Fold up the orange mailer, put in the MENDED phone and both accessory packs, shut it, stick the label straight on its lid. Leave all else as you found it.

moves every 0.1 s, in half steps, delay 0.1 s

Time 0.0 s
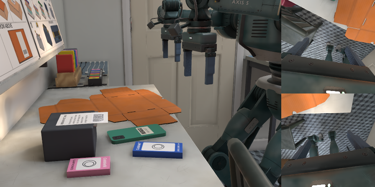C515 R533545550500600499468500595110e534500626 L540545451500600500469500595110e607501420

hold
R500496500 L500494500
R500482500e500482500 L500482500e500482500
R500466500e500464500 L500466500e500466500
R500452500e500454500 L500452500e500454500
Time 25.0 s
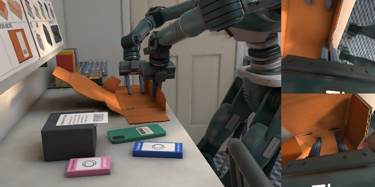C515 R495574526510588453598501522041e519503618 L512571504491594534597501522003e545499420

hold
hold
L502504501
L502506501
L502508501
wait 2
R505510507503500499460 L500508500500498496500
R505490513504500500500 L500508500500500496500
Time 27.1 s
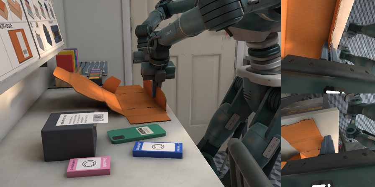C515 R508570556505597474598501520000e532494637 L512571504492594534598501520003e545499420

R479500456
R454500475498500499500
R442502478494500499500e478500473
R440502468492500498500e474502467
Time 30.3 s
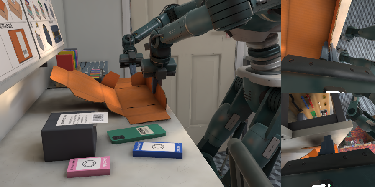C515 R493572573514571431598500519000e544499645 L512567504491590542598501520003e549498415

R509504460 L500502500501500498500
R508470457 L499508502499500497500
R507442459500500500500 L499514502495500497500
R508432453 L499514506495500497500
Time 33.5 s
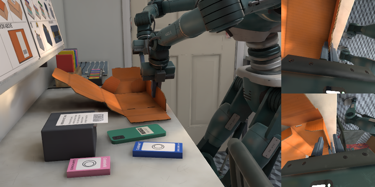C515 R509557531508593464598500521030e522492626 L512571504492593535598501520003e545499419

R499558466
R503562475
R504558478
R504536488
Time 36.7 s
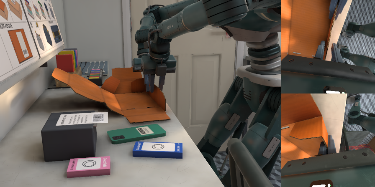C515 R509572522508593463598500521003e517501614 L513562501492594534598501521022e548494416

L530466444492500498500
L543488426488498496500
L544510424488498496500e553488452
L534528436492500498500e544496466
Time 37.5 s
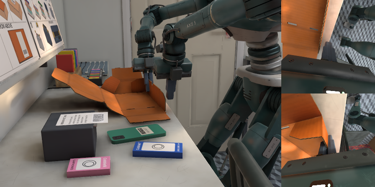C515 R509572522507593463598500521003e517501614 L521568478494596526598500521000e562493403

L436510489506500501500
L431502508507500504500
L436500531507500504500
L451500549508500502500
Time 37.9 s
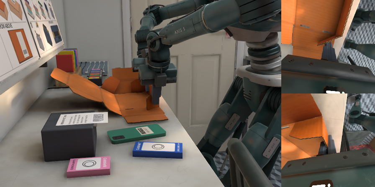C515 R508572522507593463598501520003e517501614 L509570478494595530598500521000e559495405

R504504502 L473500565508498502500e460506536
L497500570507500504500
L520498568505500503500
L532498554506500501500
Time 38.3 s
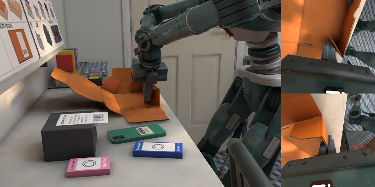C515 R509572522507593463598501520003e517501614 L505570491492593535598500521000e551496412

L522500529
L509502509
hold
L502502501
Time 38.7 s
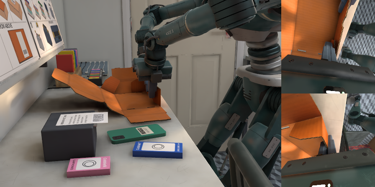C515 R509572522507593463598501521003e517501614 L508569496492592537598500521000e550498414

L493498496499496497500
L470488489501484494500
L448482479503472490500
L443484467504468487500
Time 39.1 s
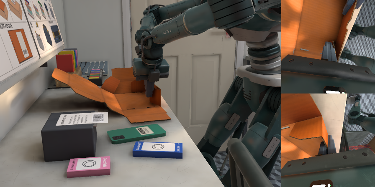C515 R509572522507593463598500521003e517501614 L504568495492593537596497528000e549497414

L449490455507468486500
L457496443511468487500e519498480
L466502434512466488500e527498473
R500502500496500498500 L476500428514466489500
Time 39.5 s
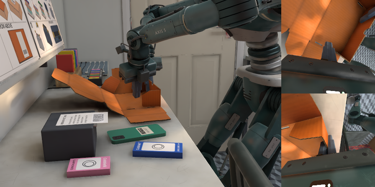C515 R509572522507593463598500521003e517501614 L494566485492591541586485550000e551497413

R499500502 L484500423514468489500
R499498502495500497500 L486500420516468490500
R499498502493502496500 L485502421517468488500
R499498502492502498500 L479504429517470488500
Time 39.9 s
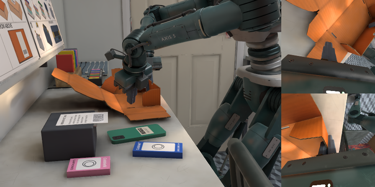C515 R509571522508592461598500521003e517501615 L491566468488586549569472566000e559498406

R499498502 L469510445516472490500
R500500500496500498500 L452520465515474492500
L440528481514474494500
L436530493515478496500e465526534
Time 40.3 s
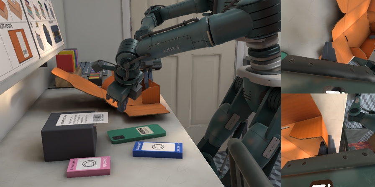C515 R509571522508590458598501520003e519502617 L483569458483581556552459575000e562502405

L445524507514482498500
L465514530510490503500
L483506547506498505500
L498500548502502510500
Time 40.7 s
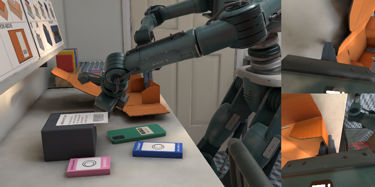C515 R509571522508590458598500520003e519502617 L473573461477575562544452575000e556508412

R500502500501500498500 L508496538499504515500
R501504498504500500500 L525488517496506522500
R501506494504500502500 L539484511489510526500
R499506493504498502500 L542482514480512526500
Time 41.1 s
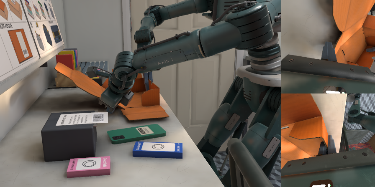C515 R509571523508592461598500520003e518501617 L476571467470573561553460575000e558508410

R498506495504500500500 L536480522476510526500e517458475
R499506497 L527480531473510522500
L517484537471512519500
L507488544467512517500
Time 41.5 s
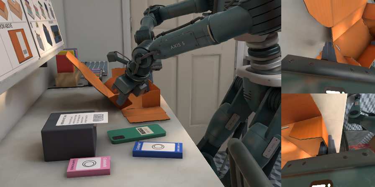C515 R509572522508592462598500521003e517501615 L483566472460577550564484576000e563500404

L500490549468512515500
L490494547468512515500
L484502546468514515500
L480512541468514515500
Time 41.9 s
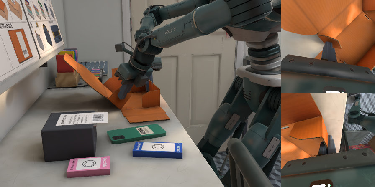C515 R509572522508592462598500520003e517501615 L482565482454582534570510570000e556496408

L473524536469516514500
L468540529472520511500
L472532520475522505500
L487494503478522496500
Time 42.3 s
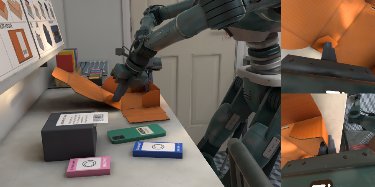C515 R509572522508592463598500520003e517501615 L476571489451584522577530556000e546498419

L500460491480522486500
L505448485480522481500
L509454482480520477540e487448513
L512466481481516475540e485460517
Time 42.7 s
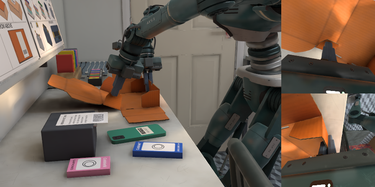C515 R509572522507592463598500520003e517501615 L477562487465593515589528536003e541487423

Re499504497 L511476478483514471540e487472518
L512484477486512471540
L512486475486510469540
L515490474485510468540
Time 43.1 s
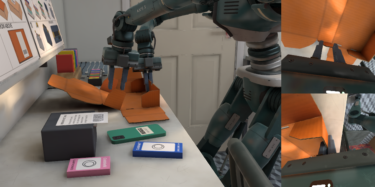C515 R509572522507592463598500520003e517502615 L479558482484598507596514526034e539483426

L512490479486508473540
L505494489492504485540
L502498496497500496533
L500500500500500500500
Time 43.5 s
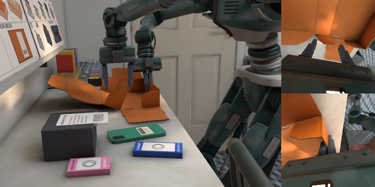C515 R509572522507592463598500520003e517502615 L482556479500600500598500521075e536483431

hold
hold
L497526501
L496548503500502500500
